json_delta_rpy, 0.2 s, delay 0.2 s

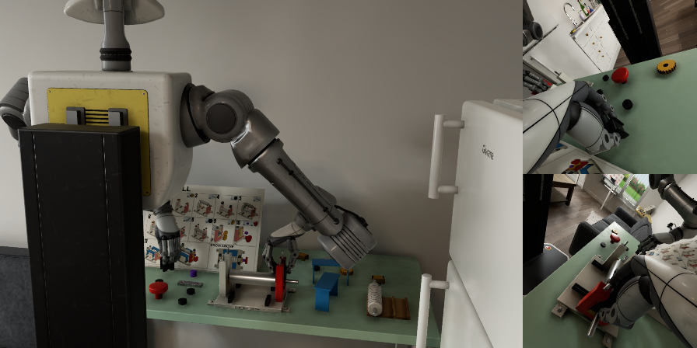R 429 -315 102, 0 0 -100, -2 100 0, 25, tips 15 29 134, 25 70 135, 6 70 135, -11 69 132. L 536 85 61, 0 0 -100, 78 62 1, 22, tips 15 -31 134, 25 -69 135, 7 -69 135, -11 -69 132. Base. Camera -1015 -509 707, 96 17 -21, 18 -98 1

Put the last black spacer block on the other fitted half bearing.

{"right": {"position": {"x": -0.4, "y": -0.4, "z": 15.2}, "grip": 0.31, "thumb": {"thumb_x": -0.7, "thumb_y": -4.2, "thumb_z": 0.1}, "index": {"index_x": 0.1, "index_y": 4.8, "index_z": 0.1}, "middle": {"middle_x": 0.0, "middle_y": 4.2, "middle_z": 0.1}, "ring": {"ring_x": 0.0, "ring_y": 4.8, "ring_z": 0.0}}, "left": {"position": {"x": -26.1, "y": -26.3, "z": 23.4}, "rotation": {"roll": -0.4, "pitch": -0.1, "yaw": 6.5}, "grip": 0.07}}
